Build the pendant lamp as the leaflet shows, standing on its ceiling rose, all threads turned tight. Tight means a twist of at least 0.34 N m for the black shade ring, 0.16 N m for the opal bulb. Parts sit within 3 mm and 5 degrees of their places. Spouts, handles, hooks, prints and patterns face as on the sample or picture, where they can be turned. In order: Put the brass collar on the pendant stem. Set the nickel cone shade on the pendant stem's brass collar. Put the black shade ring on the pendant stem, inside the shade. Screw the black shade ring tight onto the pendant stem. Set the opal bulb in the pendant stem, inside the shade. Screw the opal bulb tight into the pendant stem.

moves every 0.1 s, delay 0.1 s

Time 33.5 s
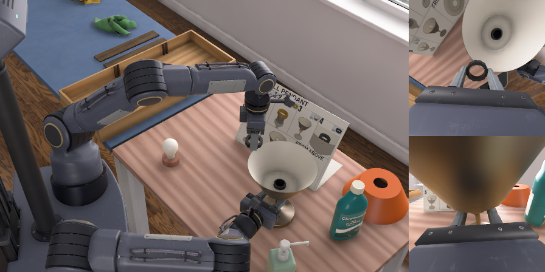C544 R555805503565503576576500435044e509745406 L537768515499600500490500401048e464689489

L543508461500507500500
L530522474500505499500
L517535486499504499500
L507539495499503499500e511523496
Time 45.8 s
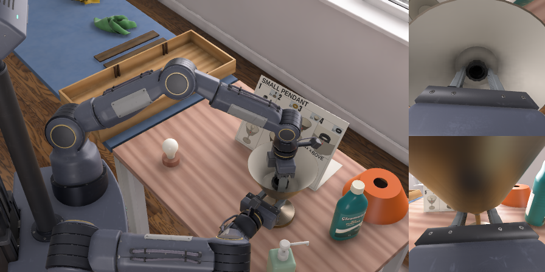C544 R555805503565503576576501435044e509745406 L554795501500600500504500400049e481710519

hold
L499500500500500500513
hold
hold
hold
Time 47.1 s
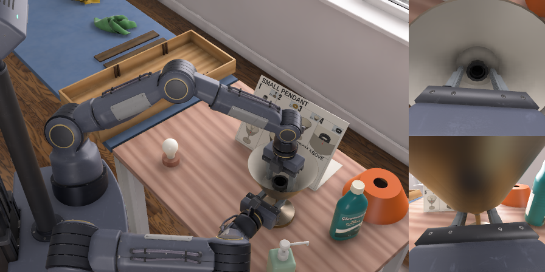C544 R555805503565503576576501435044e509745406 L554795501500600500582500442062e481708514

L499498499500442500500
L499499500500442500500
L499500500501442500500
L499499500501442500500
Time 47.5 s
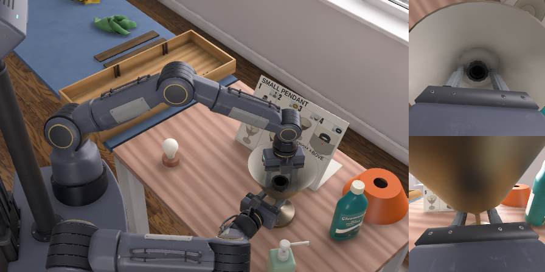C544 R555805503565503576576501435044e509745406 L554795501500600499598500521062e481707510

L498499500500443500500e501502486
L498499500500443500500
L499500500500443500500
L499499500500442500500
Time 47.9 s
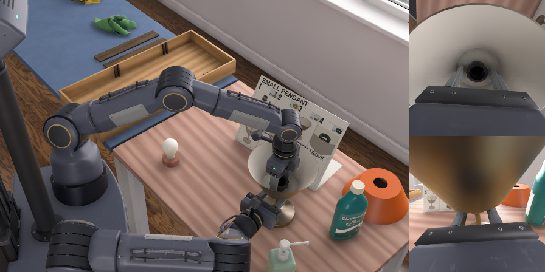C544 R555805503565503576576501435044e509745406 L553795501500600500551500586062e480707504

L499499501500442500500
L499499500500442500500
L499500500500442500500
L499499500500442500500
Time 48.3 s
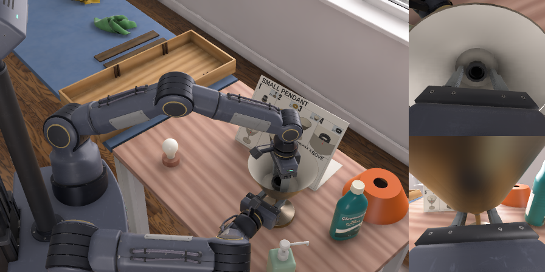C544 R555805503565503576576501435044e509745406 L554795501500600500471500596062e480708500

L499499501500443500500e500506488
L499499501500442500500
L498499500500443500500
L499499500500443500500
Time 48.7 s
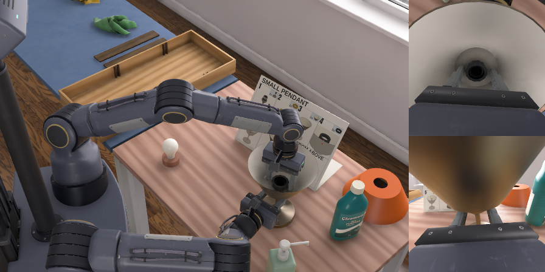C544 R555805503565503576576501435044e509745406 L554795501500600500410500544062e480710495

L499499500500441500500
L499500500500442500500
L498499500500441500500
L498499500500442500500e501509489
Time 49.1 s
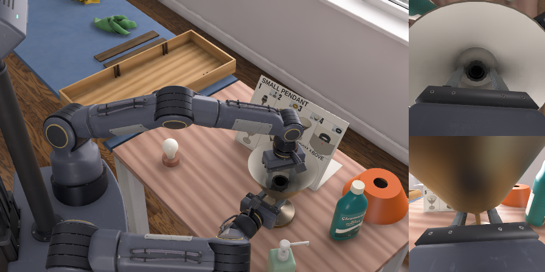C544 R555805503565503576576501435044e509745406 L554795501500600500407500464062e480711491

L499499500500445500500
L499500500501466500500
L499499501500486500500
hold
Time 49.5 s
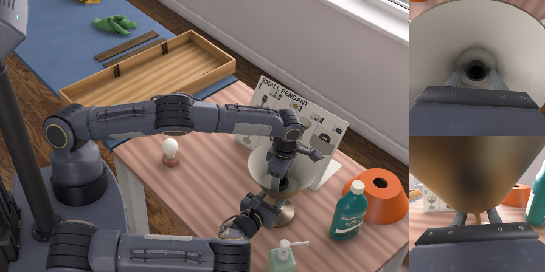C544 R555805503565503576576501435044e509745406 L554795501500600500452500412062e479714487

L499499501500500500480
hold
hold
hold
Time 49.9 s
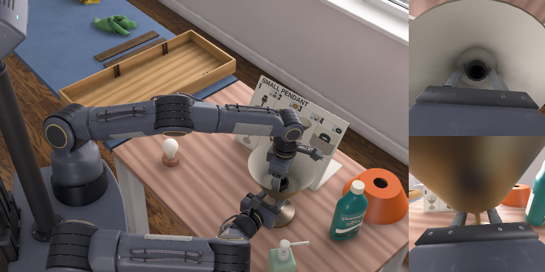C544 R555805503565503576576501435044e509745406 L554795501500600500454500411061e479714488

hold
hold
L499499500500504500500
L499499500500523500492
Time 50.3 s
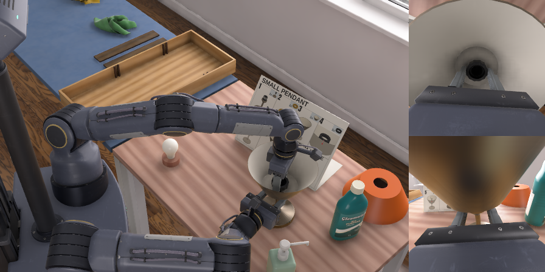C544 R555805503565503576576501435044e509745406 L554795501500600500454500411049e480714488

L499500500500544499500
L499500500500556500500
L498500500500558500500
L498500500499558499500
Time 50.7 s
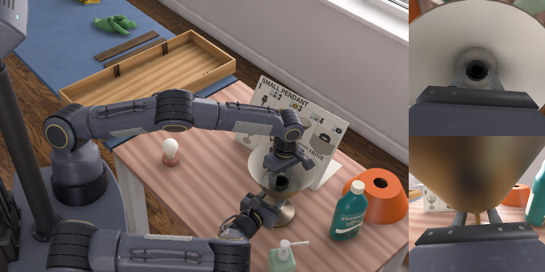C544 R555805503565503576576501435044e509745406 L554795501500600500411500454049e480712490

L498500500499558500500
L498500500499559500500e502499508
L498500500499559500500
L498500499499557500500
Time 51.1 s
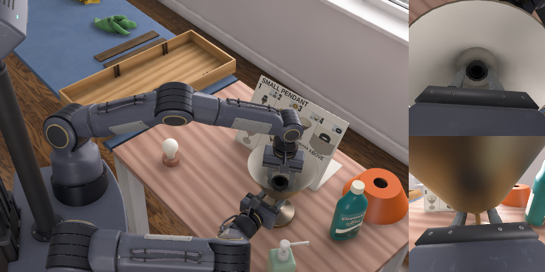C544 R555805503565503576576501435044e509745406 L554795501500600500406500535049e480710494

L498500500499557500500
L498500500499558500500
L498500500499559500500
L497500500499558500500
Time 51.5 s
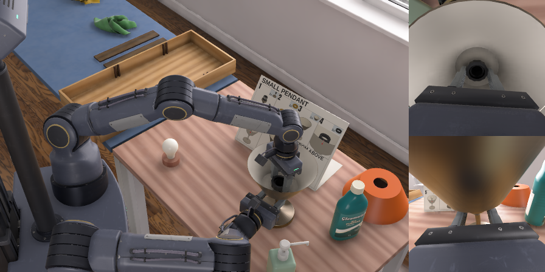C544 R555805503565503576576501435044e509745406 L554795501500600500461500592049e480709498

L497500500499559501500
L497500500499558501500
L497500500499558501500
L497500501500557501500
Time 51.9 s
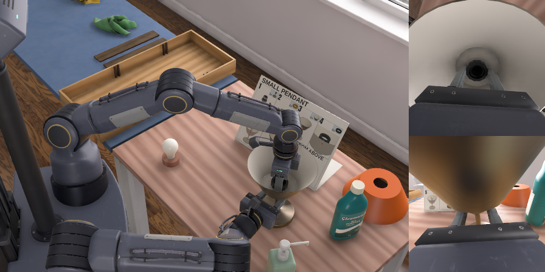C544 R555805503565503576576501435044e509745406 L554795501500600500541500591049e480708503

L497500501500558501500e502503510
L498500501500558501500
L498500501500558501500
L498500501500557501500
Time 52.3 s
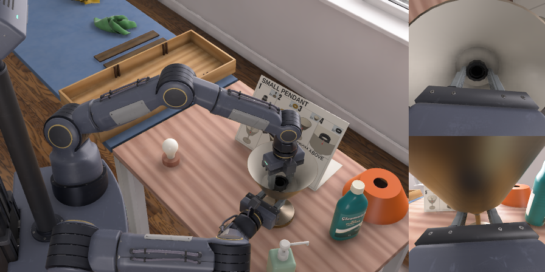C544 R555805503565503576576501435044e509745406 L554795501500600500598500522049e481708509

L498500501500558501500
L498501501500558501500
L498501501500558500500
L498501501500558500500e502505508
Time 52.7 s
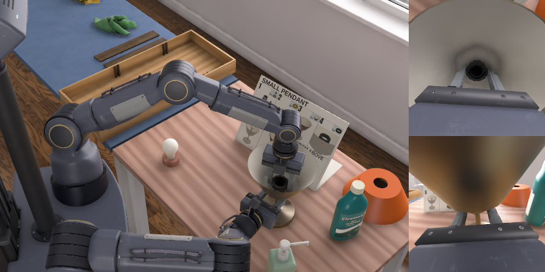C544 R555805503565503576576501435044e509745406 L554796501500600500582500443049e481708514

L498501501500558500500
L498501501500559500500
L499501500500555500500
L499501500500535500500
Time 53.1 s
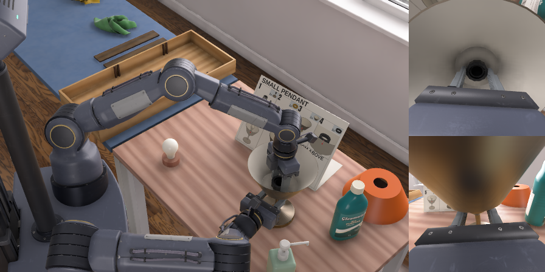C544 R555805503565503576576501435044e509745406 L554796501500600500524500403049e481709517

hold
hold
hold
L499500500500500500513
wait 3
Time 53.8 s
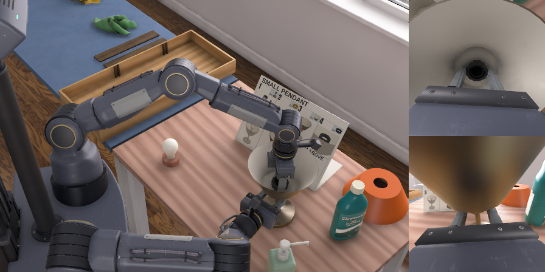C544 R555805503565503576576501435044e509745406 L554796501500600500503500400049e482710519

hold
hold
L498499500500488500500
L498499500500467500500
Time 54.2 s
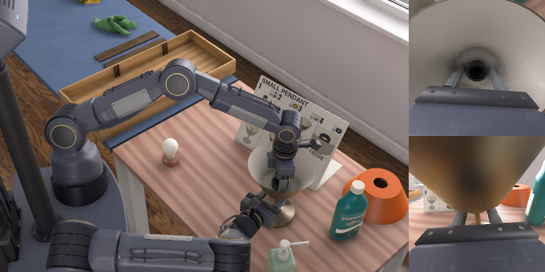C544 R555805503565503576576501435044e509745406 L554796501500600500503500400062e482710519

L499499500500450500500
L499499499501445500500
L499499500501445500500
L499499500500444500500
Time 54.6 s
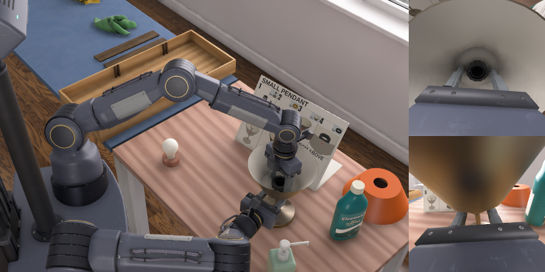C544 R555805503565503576576501435044e509745406 L553796501500600500558500419062e481709516

L499499500500444500500
L499499500500445500500e501500486
L499499500500444500500
L499499500500445500500
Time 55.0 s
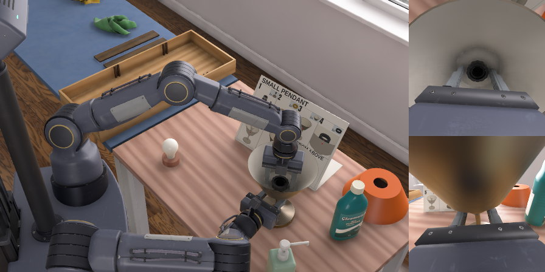C544 R555805503565503576576501435044e509745406 L554796501500600500599500485062e481708511

L498499500500445500500
L499499500500444500500
L499499500500445500500
L499500500500445501500
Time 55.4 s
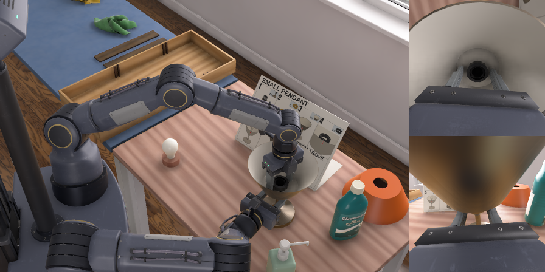C544 R555805503565503576576501435044e509745406 L554796501500600500580500559062e480707507

L498499500500445501500
L499499500500445500500
L499499501501444500500
L499499500500444500500e501505486
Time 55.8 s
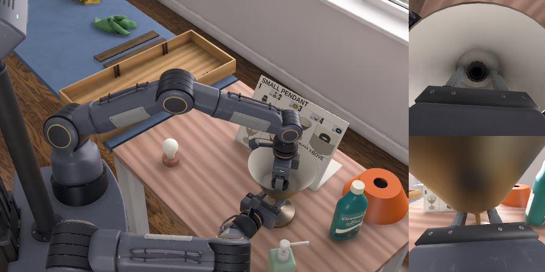C544 R555805503565503576576501435044e509745406 L554796501500600500515500599062e480708503

L499499500500445500500
L499499500500445500500
L499499500500444500500
L499499500500445500500
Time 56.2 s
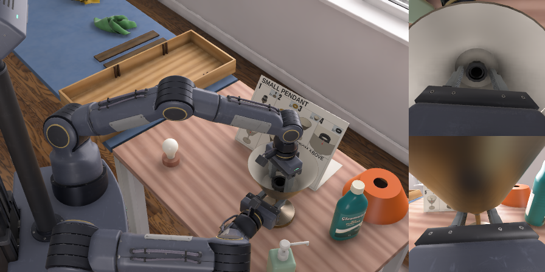C544 R555805503565503576576501435044e509745406 L554796501500600500440500580062e480709497

L498500500500445500500
L498500501500444500500
L499499501500445500500
L499499500500445500500
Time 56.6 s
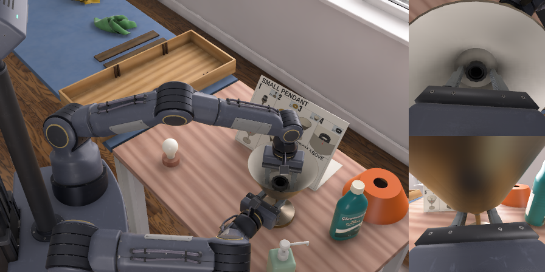C544 R555805503565503576576501435044e509745406 L553796501500600500401500514062e480710494

L499499500500445500500e501509489
L499499501500444500500
L499499500500444500500
L499499500500445500500
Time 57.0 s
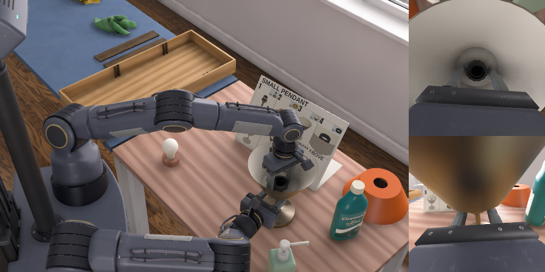C544 R555805503565503576576501435044e509745406 L554796501500600499421500439062e480713489

L498500500500456500500
L499499500500478500500
L499499500
L499499500500499500500
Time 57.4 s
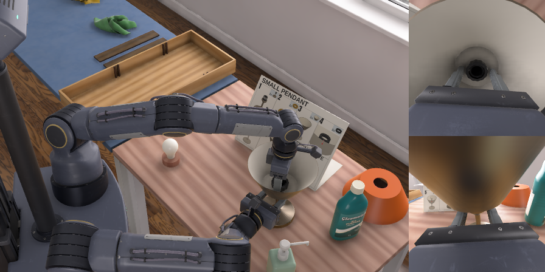C544 R555805503565503576576501435044e509745406 L554796501500600500468500405062e479714487

L498500501500500500479
hold
L499499500
hold
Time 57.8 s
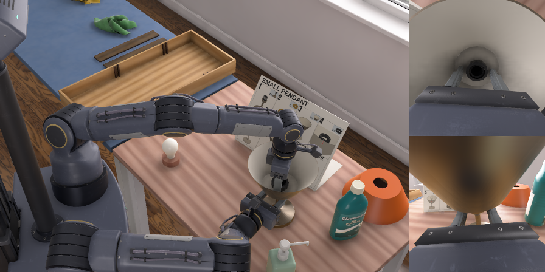C544 R555805503565503576576501435044e509745406 L553796501500600500468500405062e479714487

hold
hold
hold
hold
L499500500500512500500
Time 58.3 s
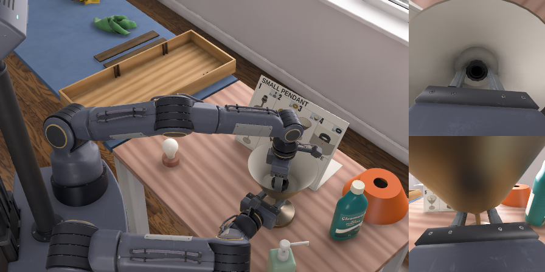C544 R555805503565503576576501435044e509745406 L554796501500600500468500405049e479714487

L499500500500532500500
L499500500500548500500
L499500500500554500500
L498500500500555500500e501498507
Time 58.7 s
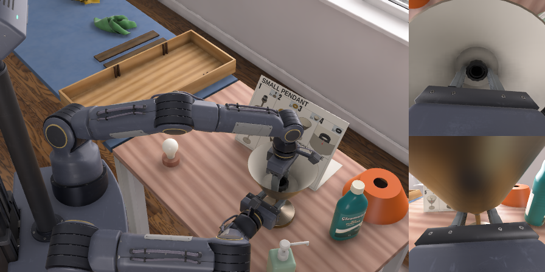C544 R555805503565503576576501435044e509745406 L554796501500600500435500424049e480713489

L498500500500555500500
L498500500500555500500
L498500500500555500500
L498500500500556500500
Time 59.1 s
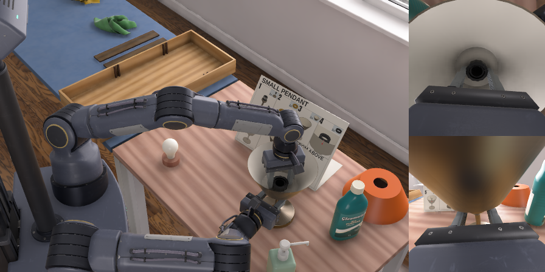C544 R555805503565503576576501435044e509745406 L554796501500600500400500490049e480711492

L498501500499556500500
L498501500499555500500
L498501500499555500500e500499508
L498501500499554500500
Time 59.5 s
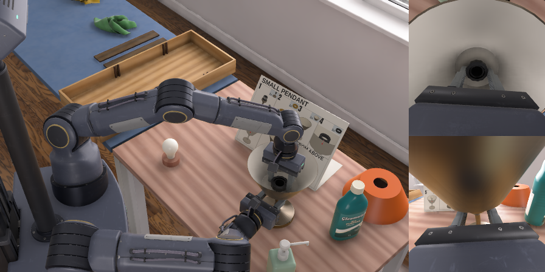C544 R555805503565503576576501435044e509745406 L554796501500600500423500564049e480710497

L498501500499555500500
L497501500499554500500
L497501500499554500500
L497501500499554500500
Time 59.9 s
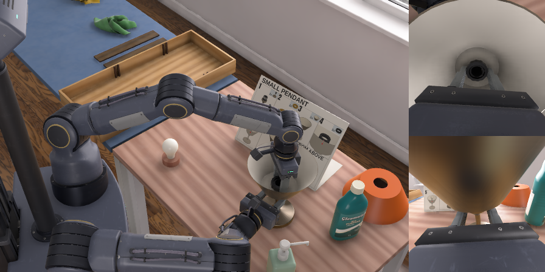C544 R555805503565503576576501435044e509745406 L554796501500600500490500600049e480709500

L497501501499555500500
L498501501499555500500
L498501501499555501500
L498502501499554501500
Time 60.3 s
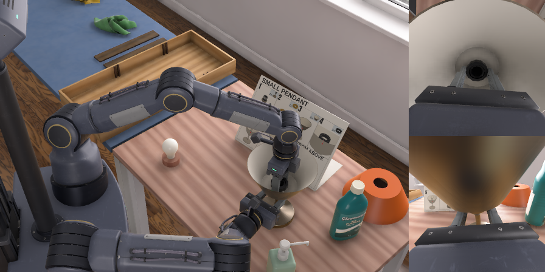C544 R555805503565503576576501435044e509745406 L554796501500600500563499578049e481708505

L498502501499554501500e501504509
L497502501500555501500
L497502501500555501500
L497502501500555501500
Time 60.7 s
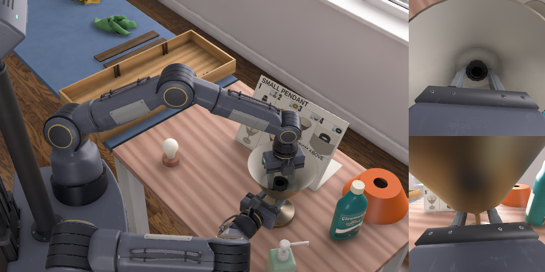C544 R555805503565503576576501435044e509745406 L554796501501600500599499512049e481708509

L497502502500558501500
L497502501500549501500
L496502501500531501500
hold
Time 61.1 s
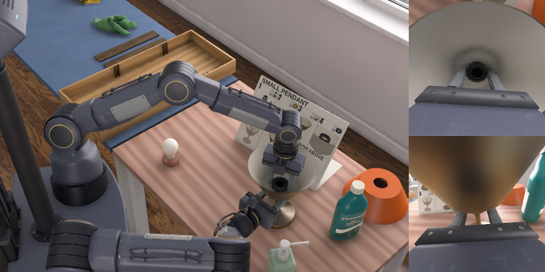C544 R556805503571503571571501429044e509746407 L554796501500600499587499450049e481709513

hold
L495502500501509501516
hold
hold
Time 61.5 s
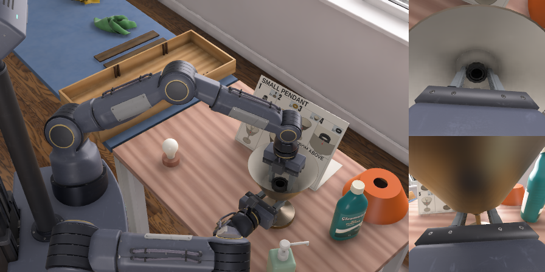C544 R556805503570503571571501429044e509746407 L554796501501600500583499444049e481709514

hold
L499497501
L499486501500501500500
L499472500500498500500
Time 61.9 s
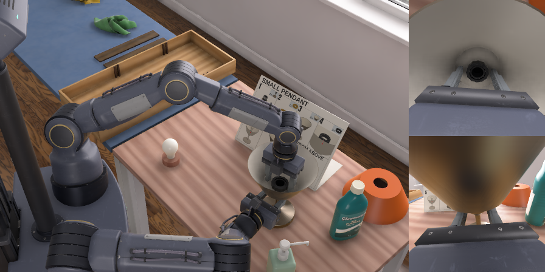C544 R555805503565503576576501435044e509745406 L553797501499600500579501439065e481709514

L499457500500486499500
L498449501500471500520
L491447505500459500500
L481455511500454500500
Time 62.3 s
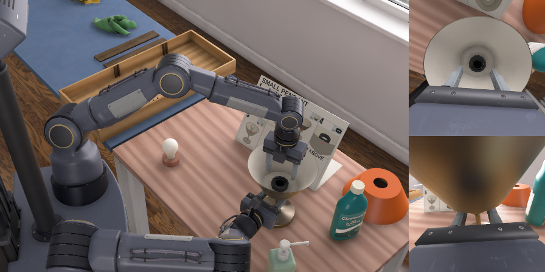C544 R555805503565503576576501435044e509745406 L553781501500600500590500456065e478703513

L466473521500452500500e471462505
L453490531500451500500e464459509
L444501537500451501500e461461511
L442504537500452501500e461467511
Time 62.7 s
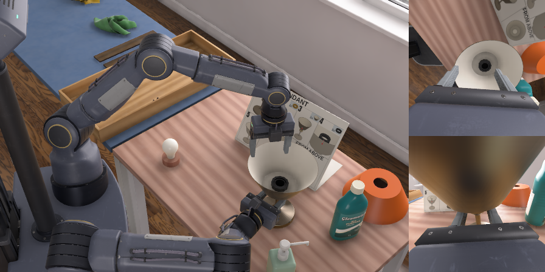C544 R555805503565503576576501435044e509745406 L542769509500600500598500521085e466687515

L442508537500452501500e464473509
L443511536500453500500
L445514535500453500500
L445516535500452501500
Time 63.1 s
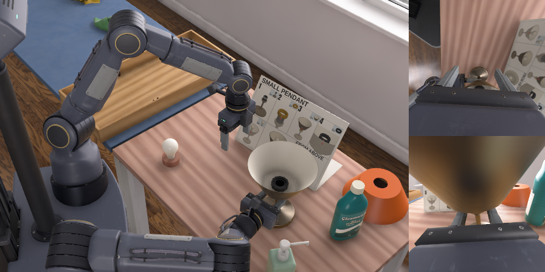C544 R555805503565503576576501435044e509745406 L519772525501600500563500578085e450675520

L446519534500453501500
L447522534500453501500
L446525534500452501500e491496503
L449526533500453501500
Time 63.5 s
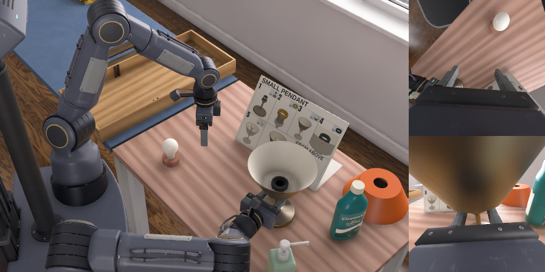C544 R555805503565503576576501435044e509745406 L497780540500600499500501600085e440670523

L451526531501455501500
L453527530501458500500
L463528523501467500500
L474529516500477500500
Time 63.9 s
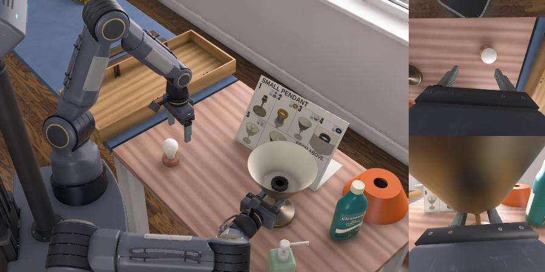C544 R555805503565503576576501435044e509745406 L477792553500600500439500579085e439670526

L486525508500488501500
L494518503500495500500
L499510500
hold
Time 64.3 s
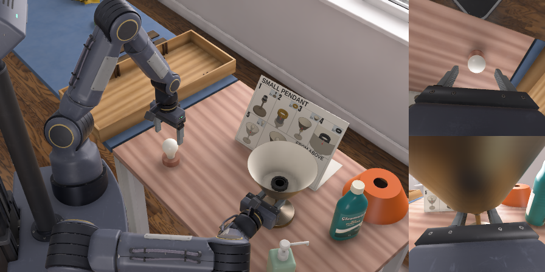C544 R555805504565503576576501435044e509745406 L470802558500600500423500564085e445674531

L499500499
hold
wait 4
L500500499
hold
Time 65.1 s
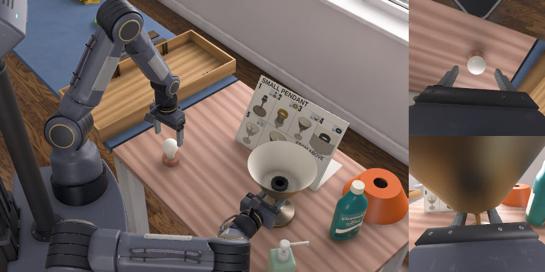C544 R555805504565503576576501435044e509745406 L470803558500600500423500564085e446674532

hold
hold
L500508499
L500516500
